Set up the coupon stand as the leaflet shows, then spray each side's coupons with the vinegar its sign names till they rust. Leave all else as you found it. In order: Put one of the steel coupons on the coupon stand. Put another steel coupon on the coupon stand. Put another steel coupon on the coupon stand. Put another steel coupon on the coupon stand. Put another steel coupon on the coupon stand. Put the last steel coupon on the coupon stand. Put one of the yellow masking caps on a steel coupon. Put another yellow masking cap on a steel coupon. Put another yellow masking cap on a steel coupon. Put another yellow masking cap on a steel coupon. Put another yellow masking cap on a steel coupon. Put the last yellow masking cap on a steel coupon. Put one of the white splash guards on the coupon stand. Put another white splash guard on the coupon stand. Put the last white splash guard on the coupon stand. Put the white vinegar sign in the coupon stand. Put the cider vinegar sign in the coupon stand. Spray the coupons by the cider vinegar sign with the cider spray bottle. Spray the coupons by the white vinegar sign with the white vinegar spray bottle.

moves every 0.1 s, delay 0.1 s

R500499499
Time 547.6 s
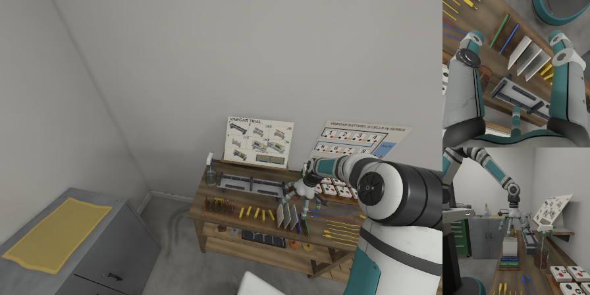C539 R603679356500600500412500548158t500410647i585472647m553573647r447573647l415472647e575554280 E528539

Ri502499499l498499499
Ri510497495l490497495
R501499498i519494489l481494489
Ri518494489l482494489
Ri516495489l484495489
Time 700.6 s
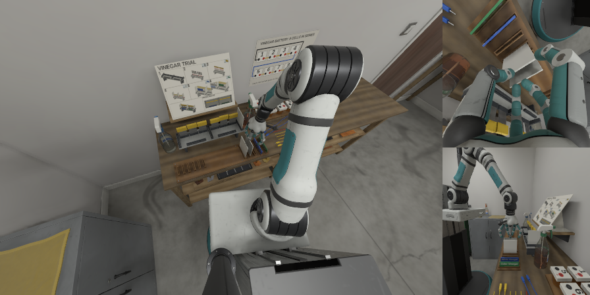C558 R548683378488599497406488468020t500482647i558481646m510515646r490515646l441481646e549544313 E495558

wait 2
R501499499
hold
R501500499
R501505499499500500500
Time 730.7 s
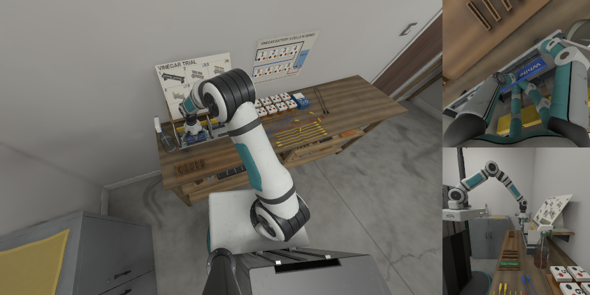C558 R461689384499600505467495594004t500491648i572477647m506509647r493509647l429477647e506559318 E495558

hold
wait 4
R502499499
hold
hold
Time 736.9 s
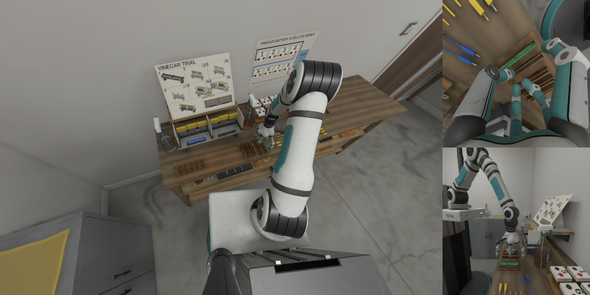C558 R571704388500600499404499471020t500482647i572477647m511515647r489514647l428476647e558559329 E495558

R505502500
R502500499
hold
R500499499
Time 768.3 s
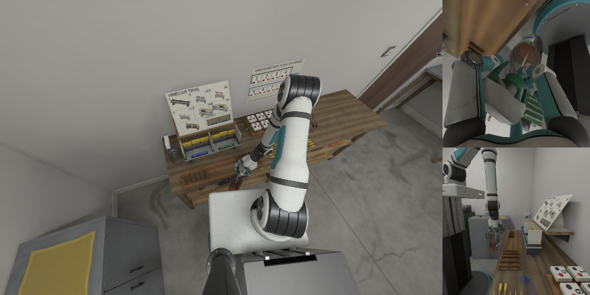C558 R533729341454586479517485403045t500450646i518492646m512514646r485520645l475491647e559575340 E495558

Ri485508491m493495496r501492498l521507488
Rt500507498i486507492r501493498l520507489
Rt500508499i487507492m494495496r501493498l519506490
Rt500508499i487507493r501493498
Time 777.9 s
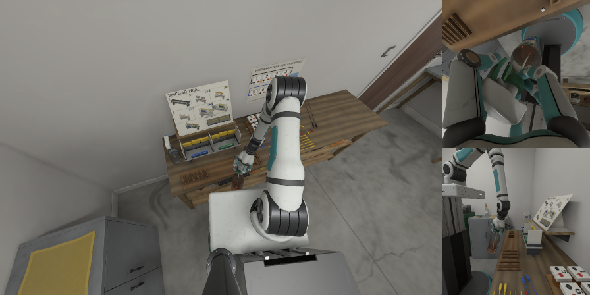C558 R532729344466586461555484418051t500446646i519496646m511517646r484523645l475493647e551577342 E495558

Ri489505494m494495496
hold
Rt500510499i487506493m492492495r502491497l521506489
Rt500519496i477508485m485483487r509482491l531509480
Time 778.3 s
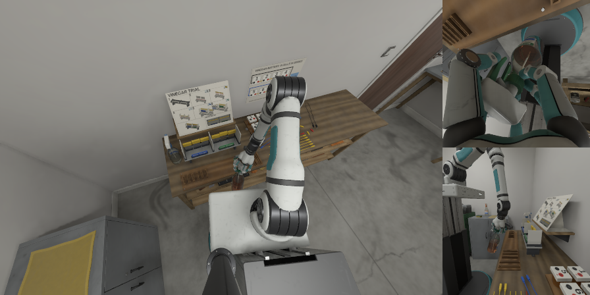C558 R532729344466586461555484418052t500446646i519496646m511517646r484523645l475493647e551577342 E495558

Rt500528492i468511475m480474478r516474483l539511470
Ri467511474m479474477l540511469
Rt500522493i466513472r513477485l541512467
Rt500518494i468514474m479476477l539513470
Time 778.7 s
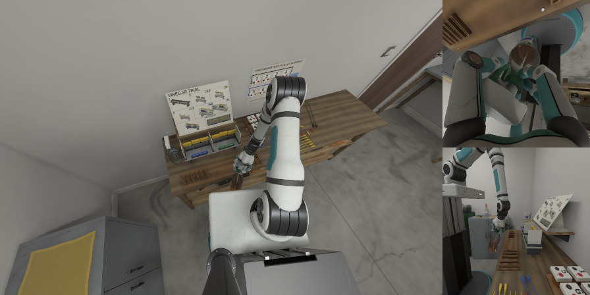C558 R532729344466586461555484418041t500455645i518494646m511514645r487519643l475492647e551577342 E495558

hold
Rt500515496i470514477m481480482r511479488l537513473
Rt500509498i476512483m485485488r507485493l532511479
Rt500506499i480511487m487489491r504489496l528510483
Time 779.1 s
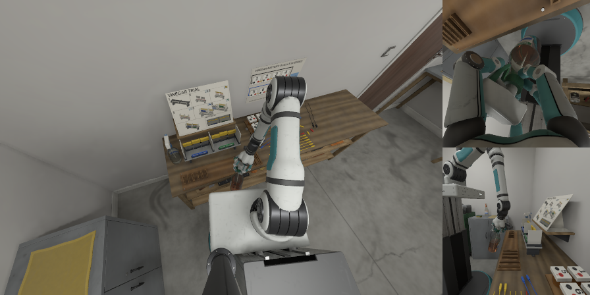C558 R532729344466586461555484418041t500455645i518494646m511514645r487519644l475493647e551577342 E495558

Rt500504499i483510489m489491493r502491498l525509485
Rt500504499i485510490m490493494r501492498l523508486
Rt501505499i486509491m491494495r501493498l522508488
Rt501506499i487508492m492495496r501493498l520507489
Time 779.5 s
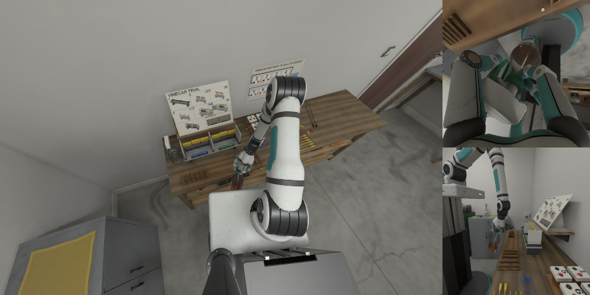C558 R532729344466586461555484418048t500449646i518495646m511515646r485521645l475493647e551577342 E495558

Rt501506499i488507493r501493498l520506490
Rm493495496r501493498l519505490
Ri489506493r501494498
Rt500506499i489506494l518505491
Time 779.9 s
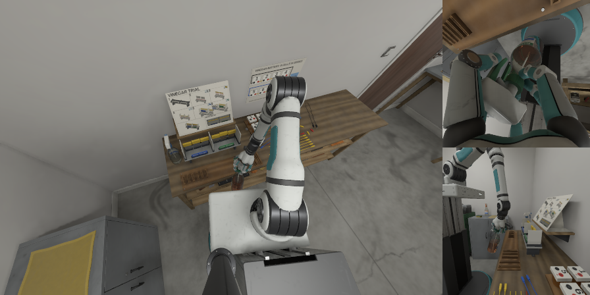C558 R532729344466586461555484418050t500447646i519495646m511516646r485522645l475493647e551577342 E495558

Rt500508499i487506493m492493495r501493498l521506489
Rt500517496i477509485m485484487r508483491l531509480
Rt500527492i467511475m479475478r515474483l540511470
Rt500527492i467511474m479474477l540511469
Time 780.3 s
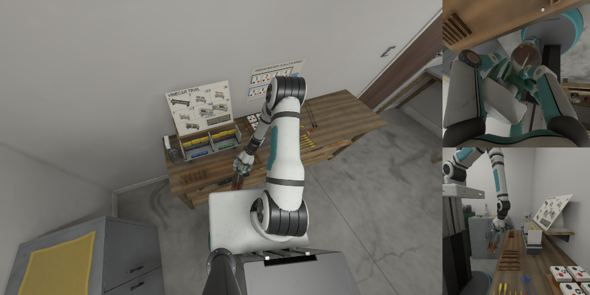C558 R532729344466586461555484418047t500449646i518495646m511516646r486521644l475493647e551577342 E495558

Rt500522493i467512473m479475477r513477485l541512468
Ri468514474m479476477l539513470
hold
Rt500515495i470514475m481479480r512479487l538513471
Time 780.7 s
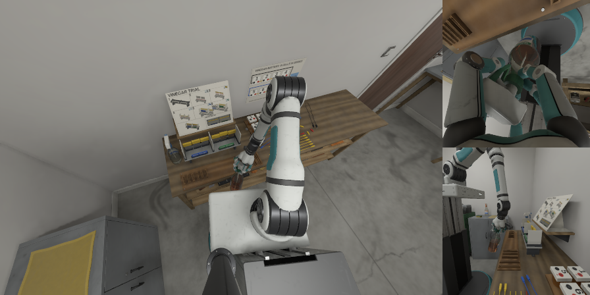C558 R532729344466586461555484418040t500456645i518494646m511514645r487519643l475492647e551577342 E495558

Rt500510498i475512482m485485487r508485493l532511478
Rt500505499i480511486m487489491r505489496l528510482
Rt500503499i483510489m489492493r502491498l525509485
Rt501504499i485510490m490493494r502492498l523508486
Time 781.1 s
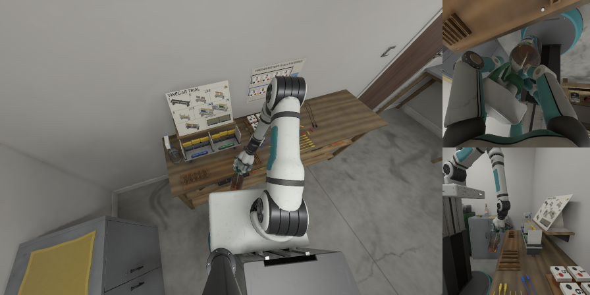C558 R532729344466586461555484418044t500452646i518494646m511515646r486520645l475493647e551577342 E495558

Rt501505499i486509492m491494495r501493498l522507488
Ri487508492m492495495r501493497l521507488
Rt501506499i488507493m492495496r501494498l520506490
Rm493495496l519505490
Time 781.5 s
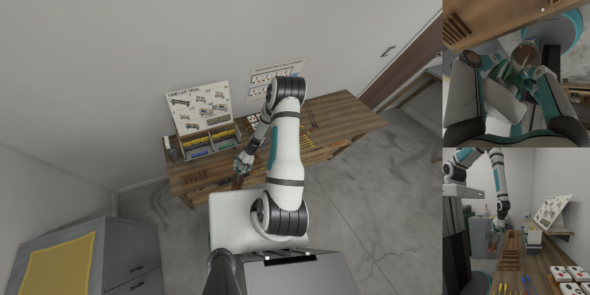C558 R532729344466586461555484418049t500448646i518495646m511516646r485522645l475493647e551577342 E495558

Ri489506493r501494498
Rt500506498l518505490
Rt500507498i488505493m492493495l520505489
Rt500517496i478508485m486485488r508485492l530508481
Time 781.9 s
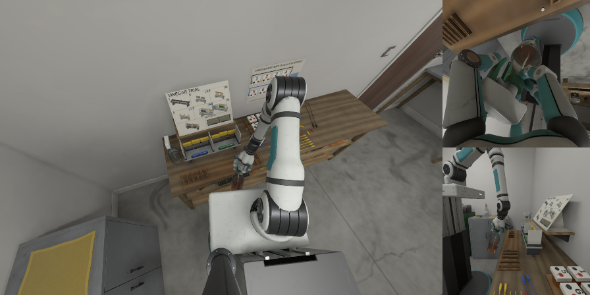C558 R532729344466586461555484418051t500446646i518496646m511516646r485522645l475493647e551577342 E495558

Rt500527493i468511475m480475478r515475484l539511470
Rt500527493i467511474m480474477r515475484l540511469
Ri467512473m479475477r513477485l541512468
Rt500518494i468513474m479476477l539512470
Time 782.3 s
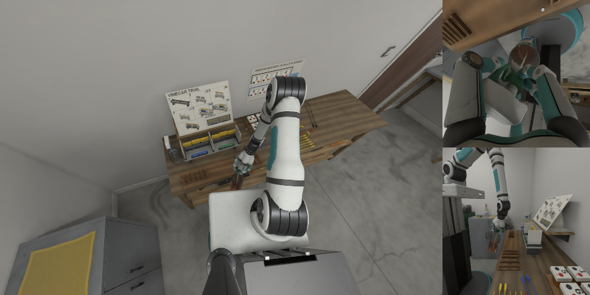C558 R532729344466586461555484418040t500456645i518494646m511514645r487519643l475492647e551577342 E495558

Ri468514474
Rt500515495i469514475m481479480r512478487l538512471
R501491497501501500500t500510497i475512481m484484486r508484492l533511477
R502480495502501501500t500506498i479511485m487488490r505488495l529510481
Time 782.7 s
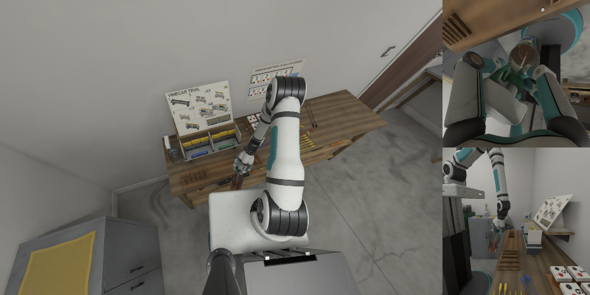C558 R532729344466586461555484418040t500456645i518494646m511514645r487519644l475493647e551577342 E495558

R503466493505502501500t500503499i482510488m489491492r503491497l526509484
R504454491507503501500t501503499i485510490m490493494r501493498l524508486
R504448489508503501500t501504499i486509491m491494495r501494498l522507487
R504447489508503502500i487507493m492495496l521506489
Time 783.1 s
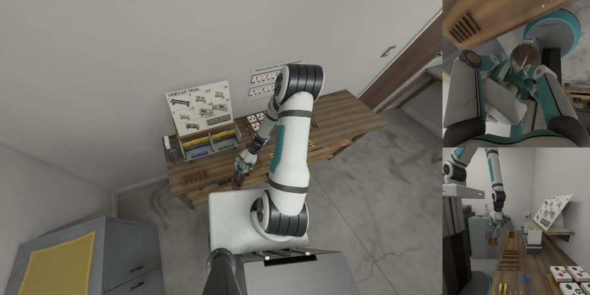C558 R533714342465589471552493415048t500449646i518495646m511516646r486521645l475493647e552563333 E495558

R505447492508502502500t501506499i488506493r501494498l520505489
R508448496508502501500m493494496r501494499l519505490
R513454507507503500500i489505494r500494499l519504490
R519462521506503500500t500506499l518504491
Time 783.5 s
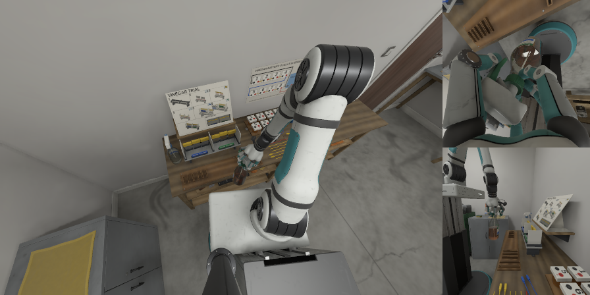C558 R535695340463591483549504413050t500447646i518496646m511516646r485522645l475494647e552543312 E495558

R524474534505502499500m494494496r501494498
R526487541503502498500i490504494
R526495544502502498500
R525498545501502498500l518503491
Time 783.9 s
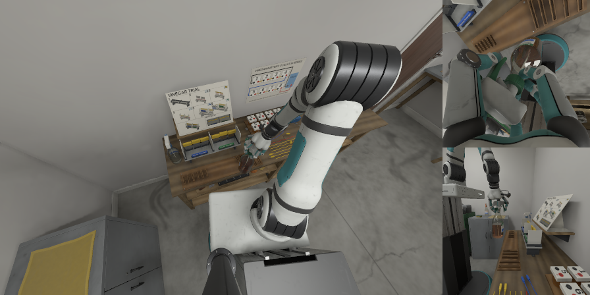C558 R545684355465593492545510411051t500446646i518496646m511517646r485522645l475494647e554539305 E495558

R524498545501502499500i490503495r501495499
R524497544501503500500m495494497
R521497545501504500500
R516497547500503500500
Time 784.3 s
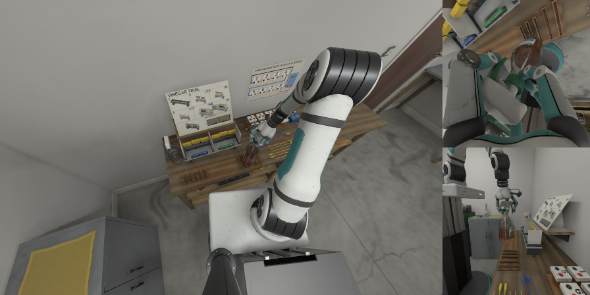C558 R555684374465594494542510410051t500446646i518496646m511517646r484522646l475493647e558546314 E495558

R510498549500503500500
R504498550501503500500
R499497549501503500500
R494497549501503500500i490502494l518502491
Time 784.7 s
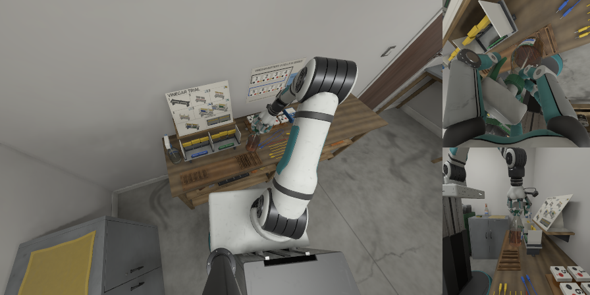C558 R559684396465594496538510408052t500446646i518496646m512517646r484522646l475493647e561555324 E495558

R492497549501504500500
R491497549501504500500
R491501548500503500500
R491506547500503500500
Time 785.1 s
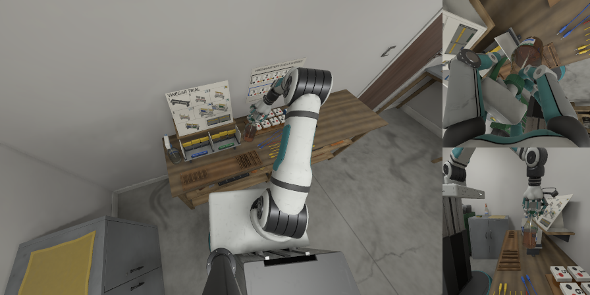C558 R555684418465594497534510406051t500446646i519495646m512516646r485522646l475493647e560567334 E495558

R493519539501503500500
R495532527502503500500i489502495r500495498
R498542514501503500500
R500545505501503500500
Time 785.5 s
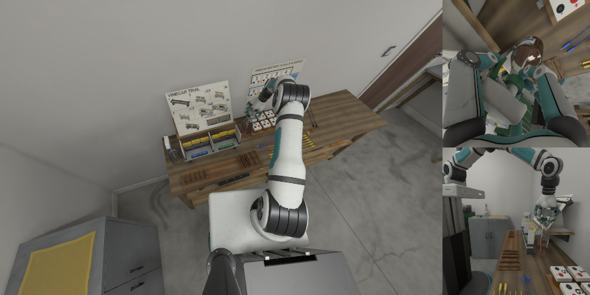C559 R553696432466594499530509405051t500445646i519495646m512516646r485522645l475493647e559585344 E495558

R501539500501503500500
R501527498
R500513498501502500500
R500505498
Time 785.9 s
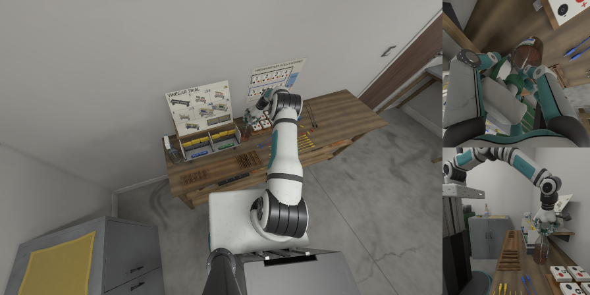C559 R552711433466594500527510404051t500445646i518495646m512516646r485522645l475493647e559597347 E495558

Ri489501494r500496499
R501498499
R501497499
hold
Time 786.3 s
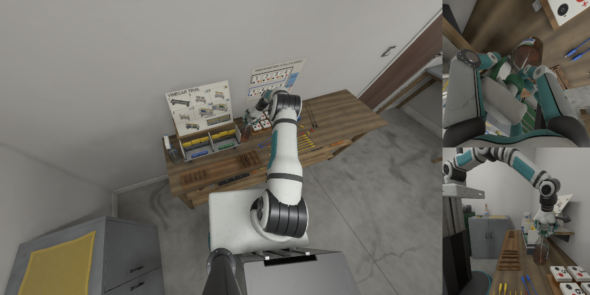C559 R552713433466594501526510404051t500445646i518495646m512516646r484522645l475493647e559598348 E495558

hold
hold
hold
R500502499501500500500
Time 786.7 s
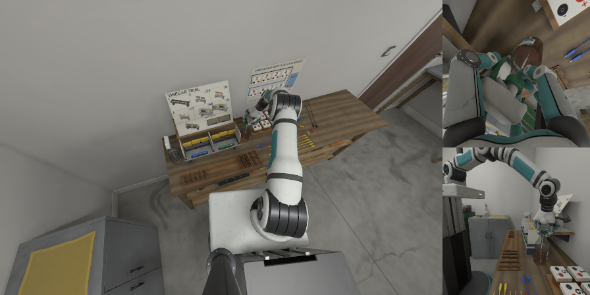C559 R552713433466594501526510404051t500445646i518495646m512516646r484522645l475493647e559598348 E495558

R500507499502500499500
R500508499
R501505499
R501502499i489500494
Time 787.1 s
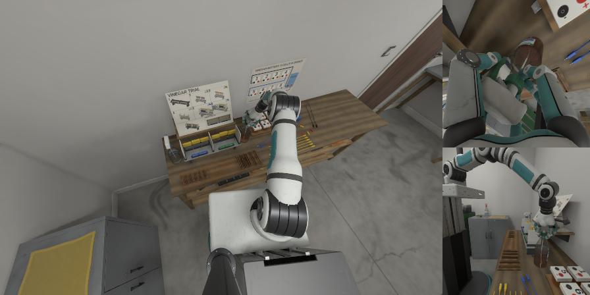C559 R552716433467594502526511404051t500445646i518495646m512516646r484522645l475493647e559599348 E495558

hold
hold
R500500499t500504500i494500498m498497499r500498500l509501497
Rt500501500i500501500m500500501r501500500l501500500
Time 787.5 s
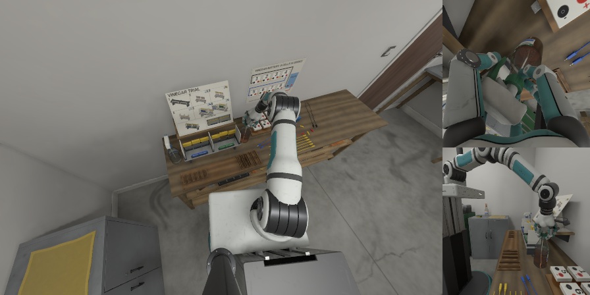C558 R552717434467594502526512404051t500445646i518494646m511516646r484521645l475493647e559600349 E495558

Rt500499500i501500500m501500500r500501500l499500500
Rm501501500
Ri501499500r499500500
Rt500499500i501499500m501502500r499501500l500499500
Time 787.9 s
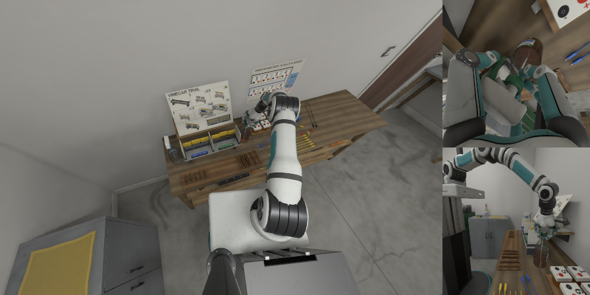C558 R552717434467594502526512404054t500443646i519495646m512517646r484523645l472493648e559600349 E495558

Rt500496500i505498500m504505500r496504500l496498499
Rt500491500i512496500m509512500r490513500l489494499
Rt500489500i518494500m512515500r485521500l481492498
Rt500489500i522493500m514518500r481526498l480492499
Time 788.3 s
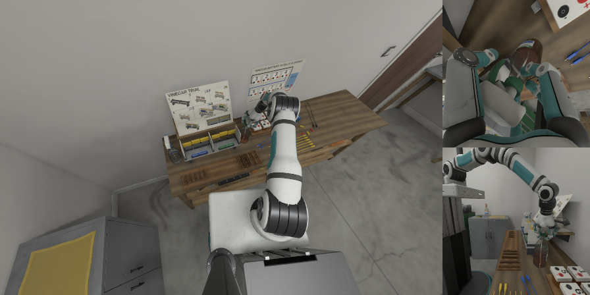C558 R552717434467594502526512404071t500437646i526492646m517524646r478530646l466490647e559600349 E495558

Rt500490500i523492500m514518500r485521499l480493500
Rt500490500i523492500m514519500r492511500l483495500
Rt500489500i521493500m512517500r496506501l486495500
Ri516495500m509512500l490497500
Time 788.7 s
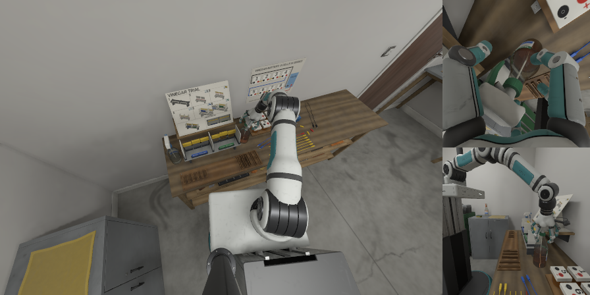C558 R552717434467594502526512404116t500424646i552483646m533546647r461553645l443482646e559600349 E495558

Rt500496500i509497500r499502501
Rl497499500
R500496501500500501500t500502500
R499490506501501502500t500503500
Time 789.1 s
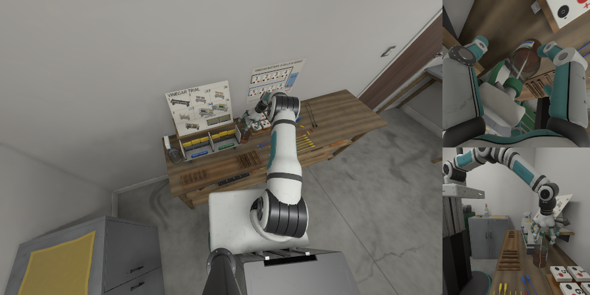C558 R552717434467594502526512404129t500418646i564479647m540554647r460555646l436479647e559600349 E495558

R497485511501502503500t500503500
R496481514501502504500t500503500
R496479515500502505500
R496478516501503505500t500503500
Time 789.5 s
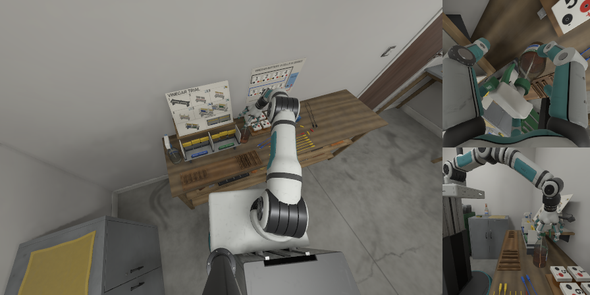C558 R551710439462592504523514404126t500422646i564479647m540555647r460555646l436479646e559601349 E495558

R496480514501503504500
R497484511501502503500t500503500
R498489507500501502500t500503500
R499494504t500503500
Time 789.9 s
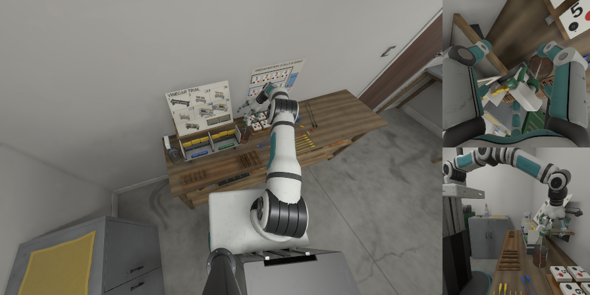C558 R549703445458590506519516403124t500425646i564479647m540555647r460555646l436479646e560604349 E495558

R500497501500500501500t500503500
R500498499t500503500
Rt500503500
Rt500503500
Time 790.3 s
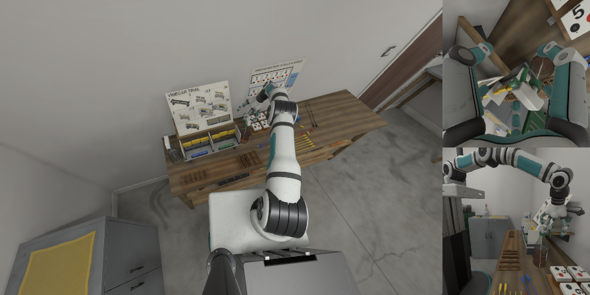C558 R549702446457590506519516403122t500429646i564479647m540555647r460555646l436479646e560606349 E495558

Rt500503500
Ri488504500l512504500
Ri494502502l506502502
hold
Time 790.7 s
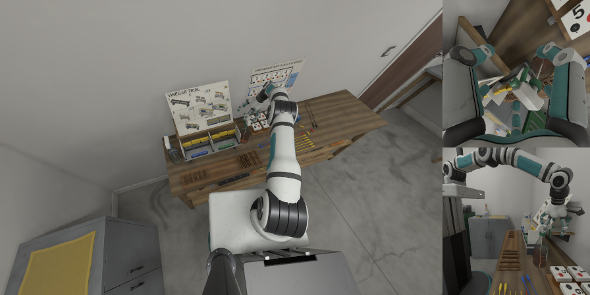C558 R549702446457590506519516403120t500432646i560481647m540555647r460555646l441481647e560606349 E495558

Ri495501502l505501502
Ri495501502l505501502
Ri495501502l505502502
Ri495502502l505502502
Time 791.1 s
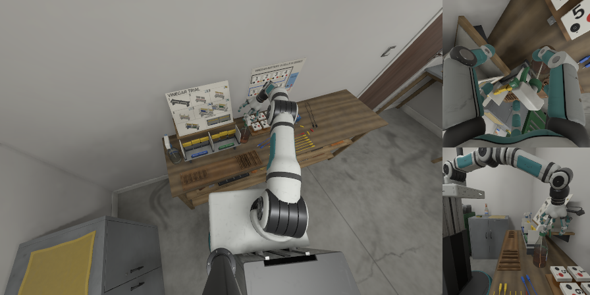C558 R549702446457590506519516403120t500432646i554482649m540555647r460555646l446482649e560606349 E495558

Ri495502502l505502502
Ri495502502l505502502
Ri495502502l505502502
Ri495502501l505502501
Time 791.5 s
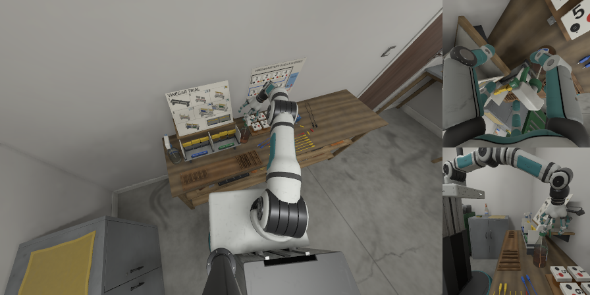C558 R549702446457590506519516403120t500432646i550484651m540555647r460555646l450484651e560606349 E495558

Ri495502501l505501501
Ri494502501l506502501
R500499498i494502501l506502501
R499499496i493502500l507502500
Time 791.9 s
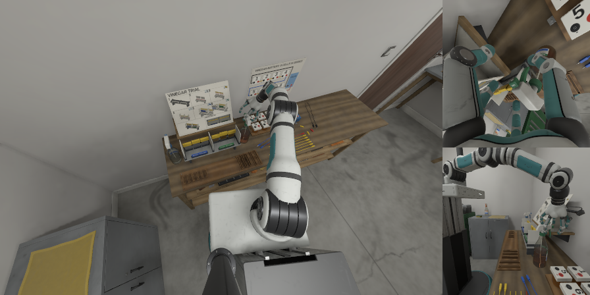C558 R549702446457590506519516403120t500432646i544486653m540555647r460555646l457486653e560606349 E495558

R497498495501499500500i491503500l508503500
R497498495i491503499l509503499
R497498496i491503499l508503499
R498499496500499500500i491503499l509503499
